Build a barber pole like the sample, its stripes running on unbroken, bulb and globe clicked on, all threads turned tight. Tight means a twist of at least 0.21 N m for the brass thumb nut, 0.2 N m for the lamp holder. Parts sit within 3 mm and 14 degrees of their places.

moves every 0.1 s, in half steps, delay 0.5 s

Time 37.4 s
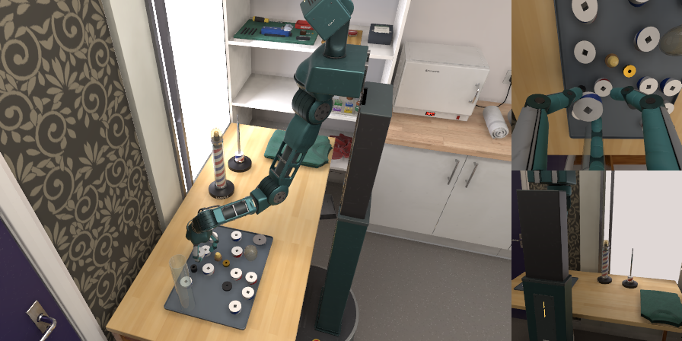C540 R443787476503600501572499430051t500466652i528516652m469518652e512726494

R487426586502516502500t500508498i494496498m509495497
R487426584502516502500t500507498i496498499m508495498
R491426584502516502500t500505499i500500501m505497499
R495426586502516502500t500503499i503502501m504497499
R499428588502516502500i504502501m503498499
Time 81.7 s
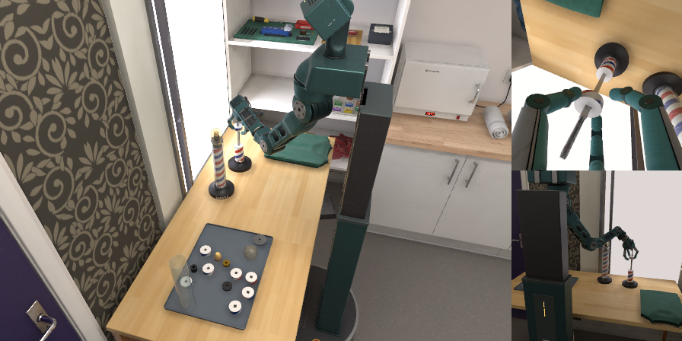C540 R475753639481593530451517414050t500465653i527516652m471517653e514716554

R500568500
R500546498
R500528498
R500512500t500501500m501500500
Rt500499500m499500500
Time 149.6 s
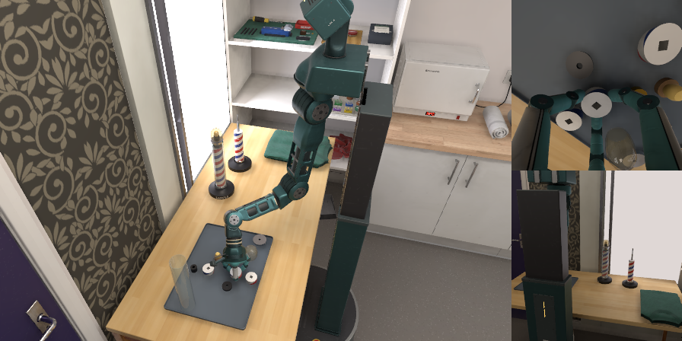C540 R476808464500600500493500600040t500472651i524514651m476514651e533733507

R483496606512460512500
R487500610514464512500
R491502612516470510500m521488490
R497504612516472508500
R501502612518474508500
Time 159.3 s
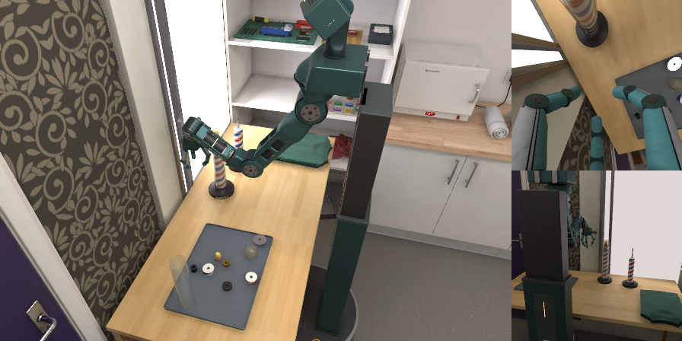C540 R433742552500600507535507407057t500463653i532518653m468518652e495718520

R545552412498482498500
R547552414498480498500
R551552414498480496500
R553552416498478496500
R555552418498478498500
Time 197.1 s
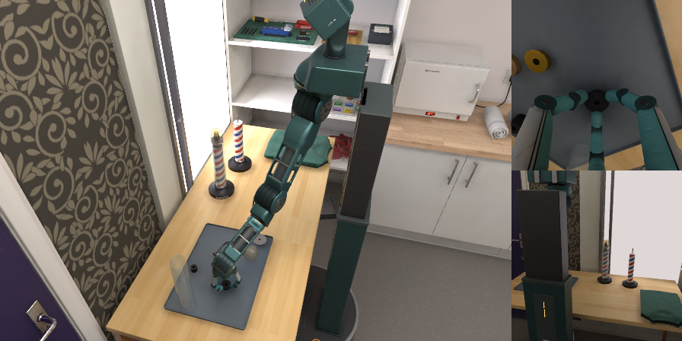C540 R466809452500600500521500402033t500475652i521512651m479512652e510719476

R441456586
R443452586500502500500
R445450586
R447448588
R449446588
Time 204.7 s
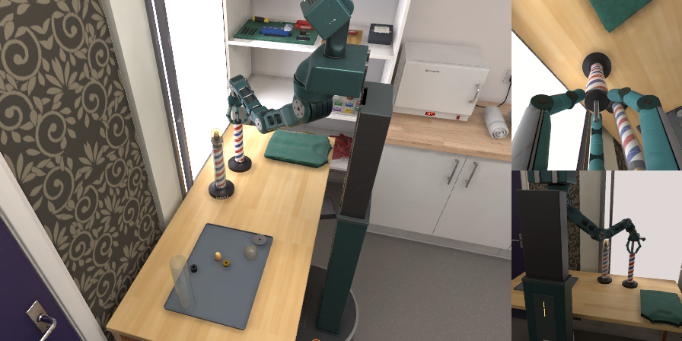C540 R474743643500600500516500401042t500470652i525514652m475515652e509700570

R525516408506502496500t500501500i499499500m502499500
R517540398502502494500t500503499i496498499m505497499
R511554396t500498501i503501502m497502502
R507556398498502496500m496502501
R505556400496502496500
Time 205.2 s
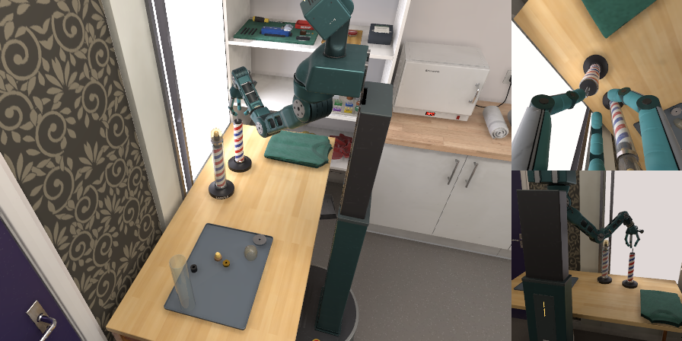C540 R478728636500600507516507401039t500472652i524514652m476514652e510703567

R503554400496502496500
R501554398494502496500
R499552396494502496500
R495550396494502498500
R493548398494502498500
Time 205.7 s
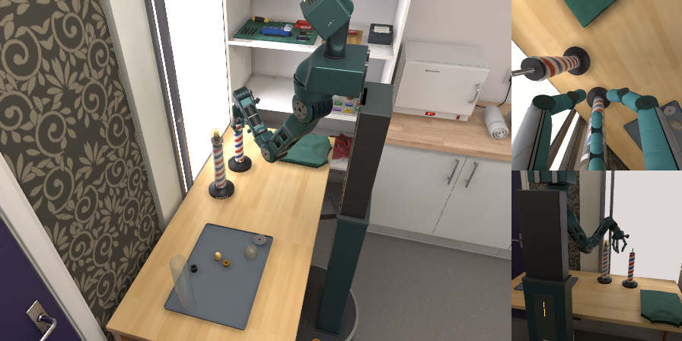C540 R482739610503600509514509401038t500472652i523514653m477513652e515720547

R489546398494500500500
R485546398494500500500
R481548398494500500500
R479548400494500500500
R477548400494500502500
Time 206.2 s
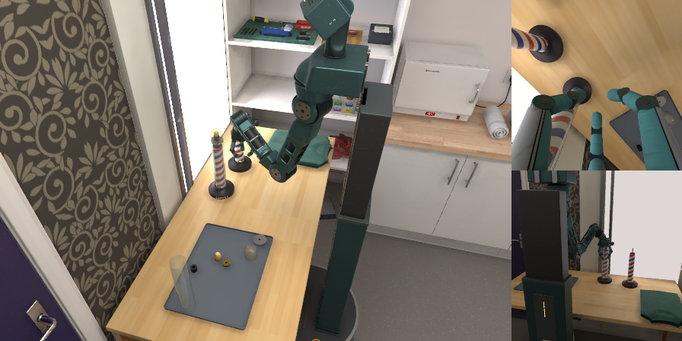C540 R481753583506600505513505401039t500472652i524514653m476514652e523729528

R477548400
R479548400
R477548400496498502500
R479550400
R481550400498498502500
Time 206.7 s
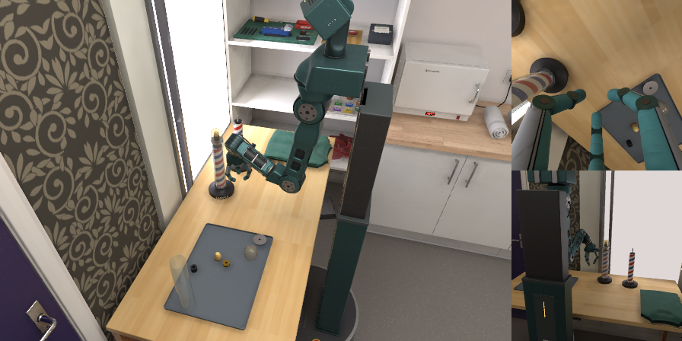C540 R477765555506600501513501401039t500472652i524514653m476514652e532733516

R481548400500498504500
R483548398
R485548398498498504500
R487546398498498504500
R489546396498498504500
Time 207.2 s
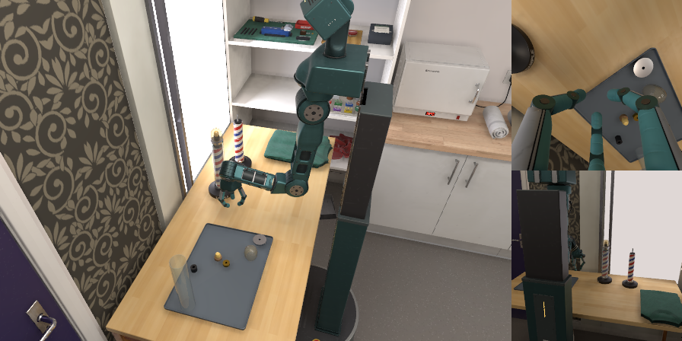C540 R471778529505600500514499401039t500472652i524514653m476514652e535733511

R491544396
R493544400498500502500
R495542410
R498536434498500502500
R500528458
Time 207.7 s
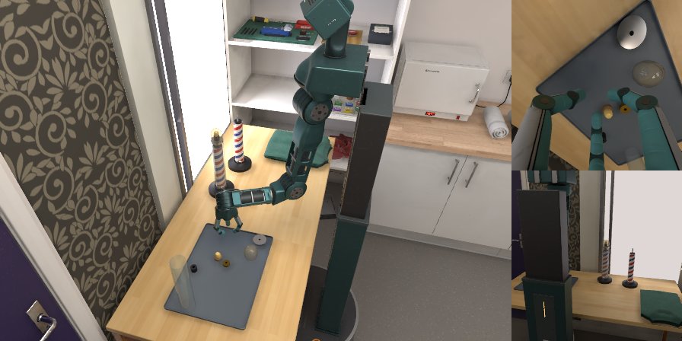C540 R467791501502600501515501401039t500472652i524514653m476514652e531733507

R502524478
R500520488
R500512496
hold
hold
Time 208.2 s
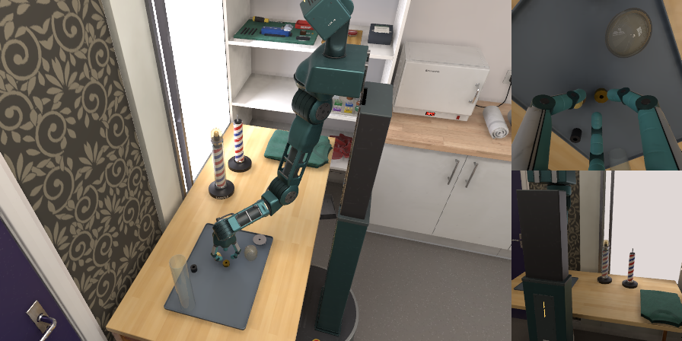C540 R466802479500600501516501401039t500472652i524514653m476514652e522730497

hold
hold
hold
hold
R498506500500502500500
R496514500
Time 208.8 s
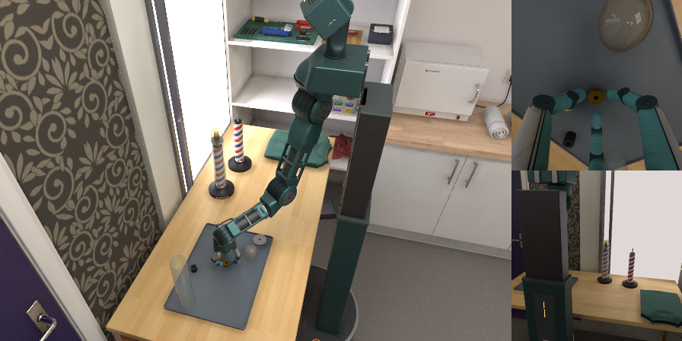C540 R466806477500600500516500401039t500472652i524514653m476514652e520729495

R496520498
R498522500
R500518500
R500512500t500503500i497498500m502499500
Rt500508500i495497500m507496500
Rt500510500i495497500m509495500
R500500500t500505500i495497500m505497500
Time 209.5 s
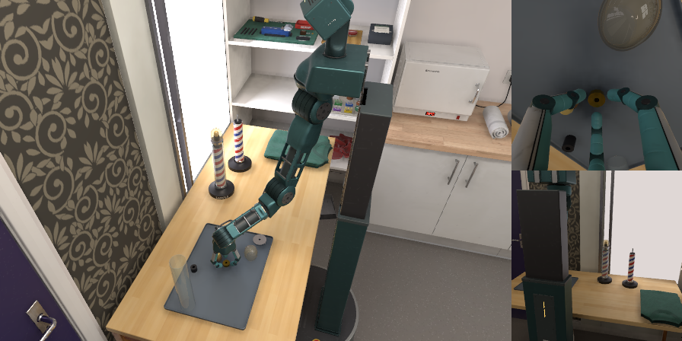C540 R465809476500600500515500401039t500472652i524514653m476514652e519728494

Rt500501500m501499500
Rt500504498i494496497m506497497
Rt500509496i490494494m511494494
Rt500508496
Ri492495496
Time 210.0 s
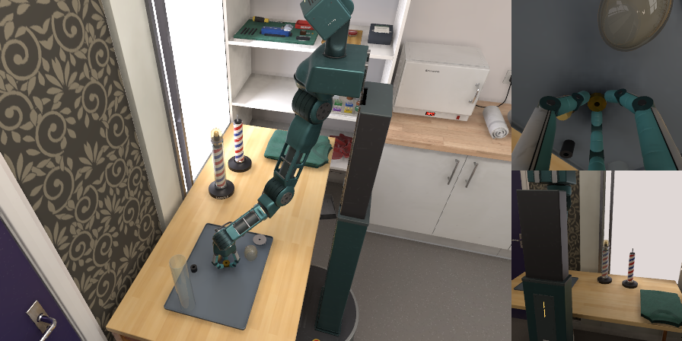C540 R465811476500600500515500401027t500480653i520511653m481511653e518728494

R500496500m509495496
R500486500
R498472504
R484450520
R468434540
R456430558
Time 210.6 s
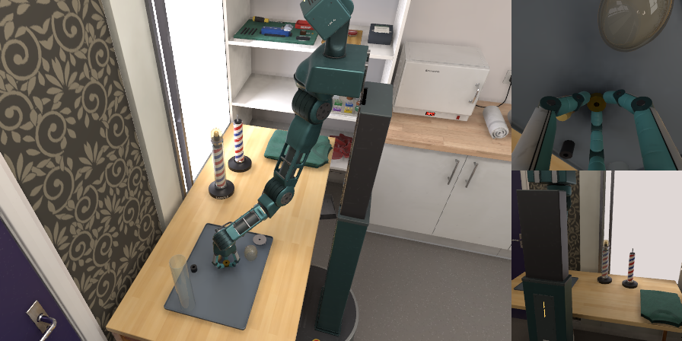C540 R465811476500600500515500401024t500480652i518510652m483510652e518728494

R448432570502500500500t500509496i490494495m511493495
R443436576t500510496i488493495m512492494
R443440576502500498500t500511495i488492494m513492493
R445440578m512492493
R447440578m512492494
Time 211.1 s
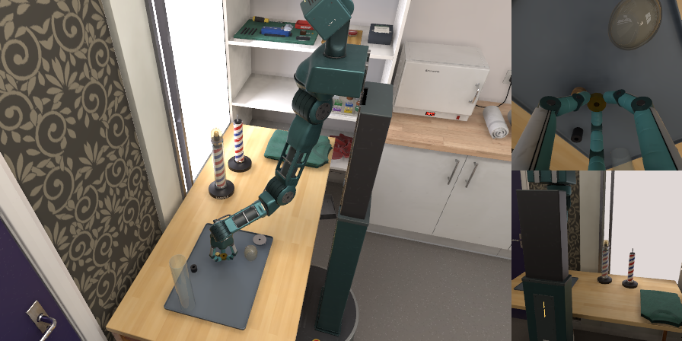C540 R462801480500600500515500401024t500480652i518510652m482510652e519729497

R447440580502502500500m512492494
R449440580m512492494
R453440582m512491494
R455442584i488492494m512491494
R459440586i488492494m512491494
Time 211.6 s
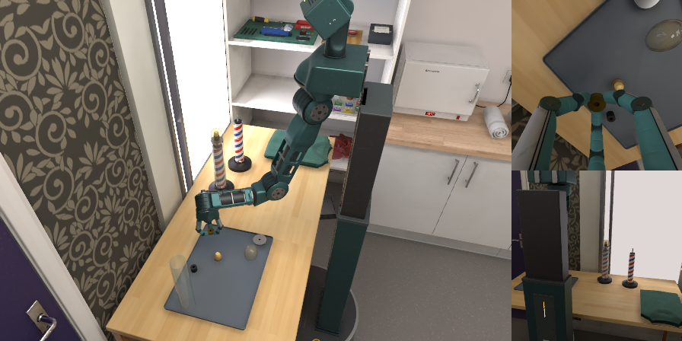C540 R448784500501600500515500401023t500480652i518510652m483510652e513727502

R463440588i488492494m512491494
R467440588i488492494m512491494
R471440590i488492494m512491493
R475440592i488492494m512491493
R479440592i488492494m512491493
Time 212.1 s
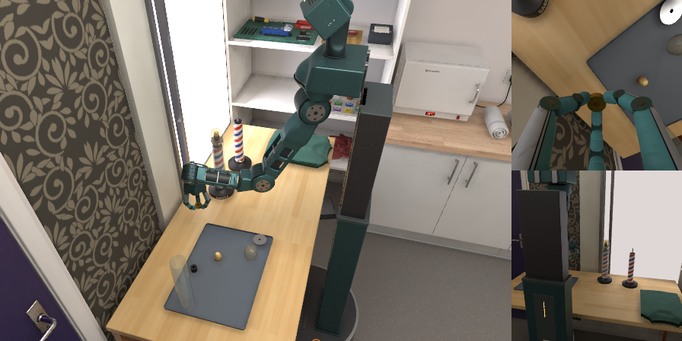C540 R435768522502600501514500401023t500480652i518510652m483510652e501722508

R485442594i488492494m511491494
R491442594i489492494m511491494
R495442596i489492494m511491494
R501442596500500502500i489492494m511491494
R507444596i489492494m511490494
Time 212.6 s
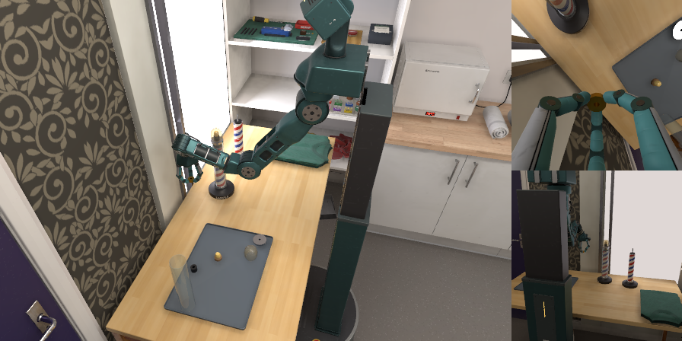C540 R426752546502600501514500401023t500480652i518510652m483510652e490715519

R513448598502498502500i489492494m511490493
R519452598i489492494m511490493
R527456598500500502500i489492494m511490493
R535460598i489492494m511490494
R543466596i489492494m511490494
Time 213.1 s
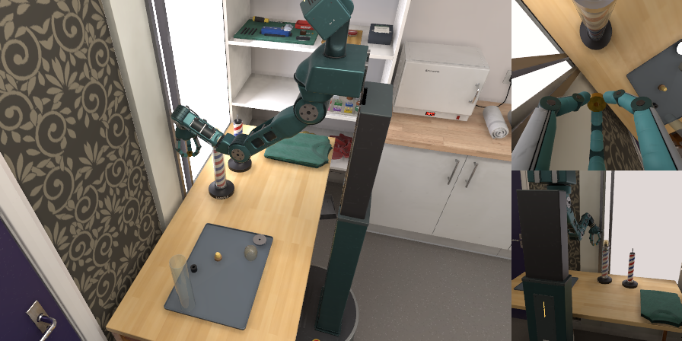C540 R424737571501600500514500401023t500480652i518510652m483510652e483705533

R553474594500498500500i489492494m511490494
R559482592i489492494m511490494
R567490588i489491494m511490494
R573498582i489491494m511490494
R579506577t500508497i494494497m507492496
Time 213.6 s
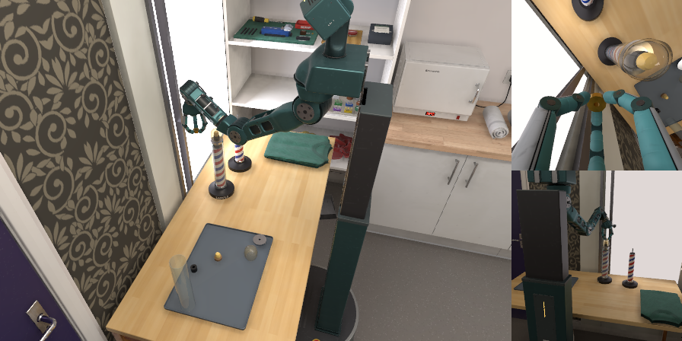C540 R430725597500600500515500401023t500480652i518510652m483510652e483696548

R582510573i494494497m507492496
R582516567i493494497m507492496
R580520559i493494496m507492496
R564520542i493494496m507492496
R544516526i493494496m507492496
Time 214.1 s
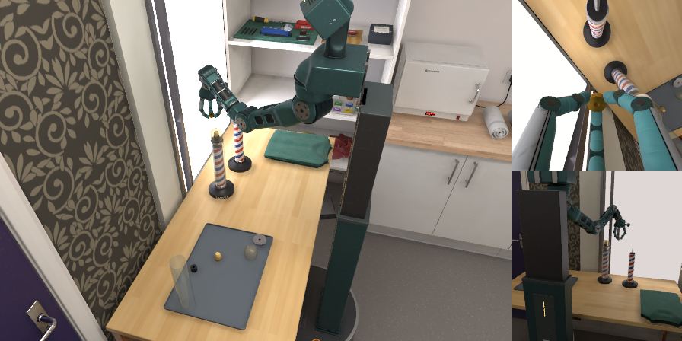C540 R446721621500600500516500401023t500480652i518510652m483510652e491693562

R526516514i493494496m507492496
R516516508i493494496m507492496
R508510504i494494497m507492496
Rt500509496i494494497m507492496
Ri494494497m507492496
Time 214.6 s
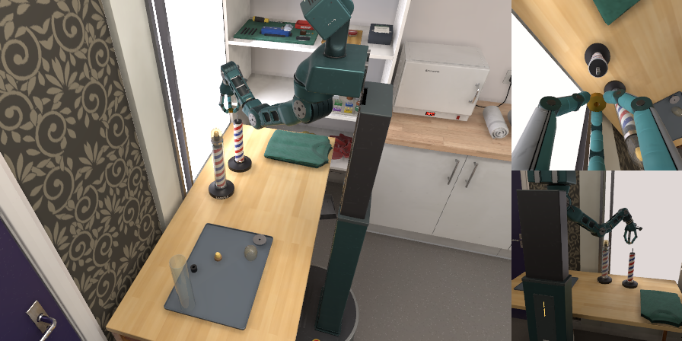C540 R467725638500600500516500401024t500480652i518510652m483510652e503695571

R500498500i494494497m507492496
Ri494494497m507492496
Ri494494497m507492496
Ri494494497m507492496
Ri494494497m507492496
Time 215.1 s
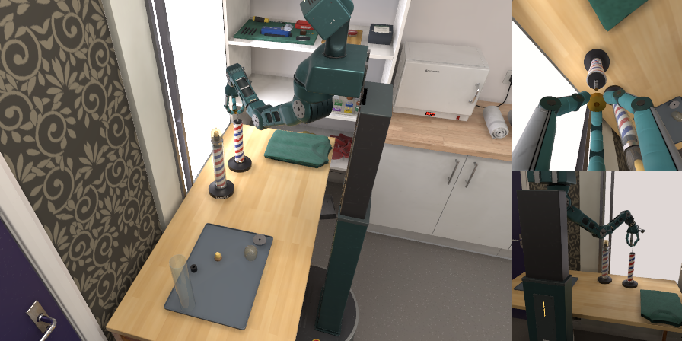C540 R471728640500600500516500401024t500480652i518510652m483510652e506696571

Ri494494497m507492496
Ri494494497m507492496
R502500500i494494497m507492496
R506502506i494494497m507492496
R512504512i494494497m507492496
R512508510i494494497m507492496
R508512506i494494497m507492496
R504516502i494494497m507492496
R502516502i494494497m507492496
R500522500i494494497m507492496
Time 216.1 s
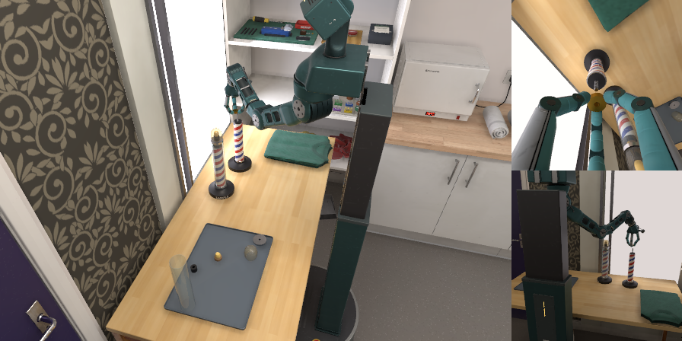C540 R472728641500600500516500401024t500480652i518510652m483510652e506696571

R500528500i494494497m506492496
R500532500i494494497m506492496
R500530498i494494497m507492496
R500522498i494494497m507491496
R500514500i494494497m507491496
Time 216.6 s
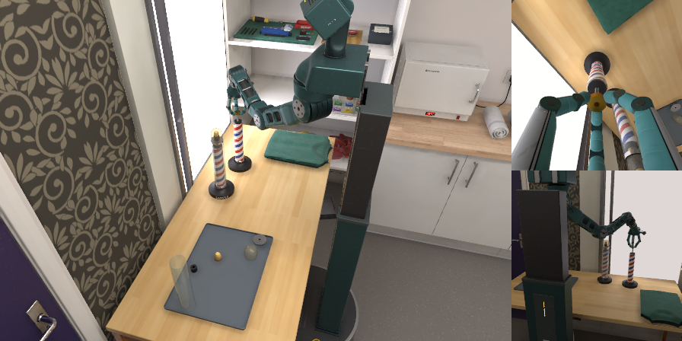C540 R473732643500600500516500401024t500480652i518510652m483510652e508697572

Ri494494497m507491496
R500502500i494494497m507491496
Ri494494497m507491496
Ri494494497m507491496
R500502500500506500500t500511495i491492495m509490494
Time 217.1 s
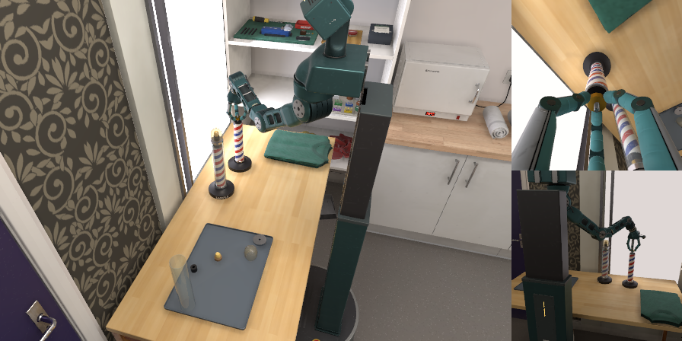C540 R473739643500600500516500401024t500480652i518510652m482510652e508699570

R500502500500538500500t500512495i489491494m511488493
R500502500498574500500i488490494m512488493
R500502500500592500500i489490494m512488493
R500502500500592498500t500508497i494494497m507491496
R500502500500582498500t500509496i493493496m509490495
R500502500500572500500t500510496i494494497m507491496
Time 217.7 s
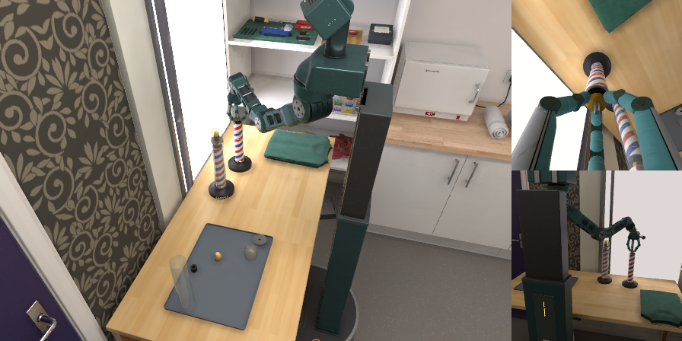C540 R473740643500600500514500401024t500480652i518510652m482510652e508699570

R500502500500562500500t500507497i496495498m505493497
R500502500500538500500t500502499i499499499m502498499
R500502500500508500500t500499500i500500499m499500500
R500502500500474500500t500498500i501500500
R500502498500450500500t500498500i501501500m499501500
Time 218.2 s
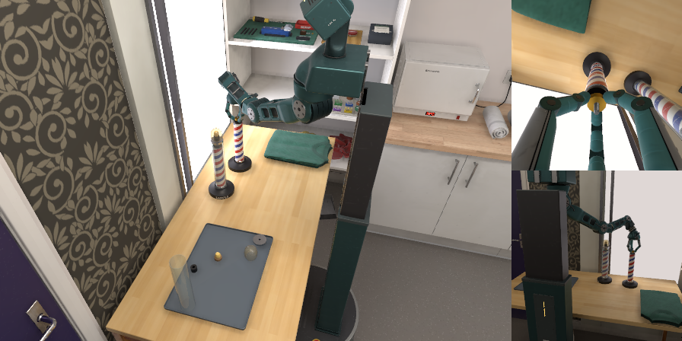C540 R473740643500600500444500417024t500480652i518510652m483510652e500688574

R500502498500438500500t500498500i502501500m498501500
R500500500500426500500t500497500i503502500m497502500
R500500500500408500500t500497500i502501500
R502500500500394500500
R502500500500388500500
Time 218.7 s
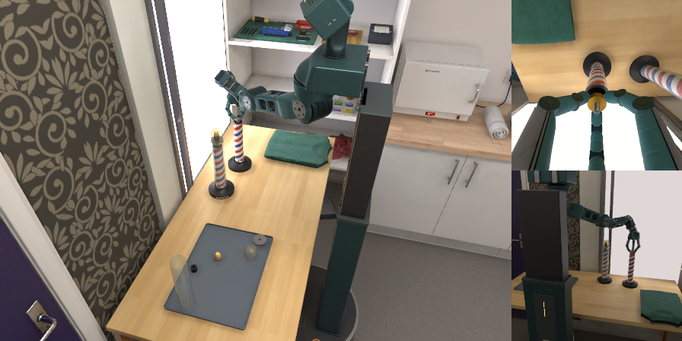C540 R473740643500600500427500431027t500479652i519511652m481511652e498681576

R502498502500412500500t500505500i497498500m504498500
R502496502500456502500t500505500
R500498500500490502500t500505500i496498500m504498500
R500500498t500501499i498499499m502499499
R500500498500526500500t500505498i495497498m506496497
